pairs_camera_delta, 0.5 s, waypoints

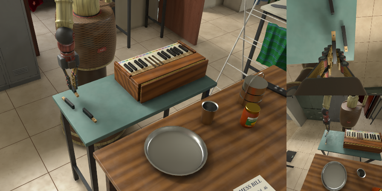R -361 -53 1432, -4 78 63, -83 33 -46, 11. Base. Camera 975, 4 -77 -64

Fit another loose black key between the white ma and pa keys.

position x=+108 y=-101 z=-8 rotation rx=+0.5 ry=-0.4 rz=-0.2 grip=-11 | base forward=+0 left=+0 turn_left=+0.0
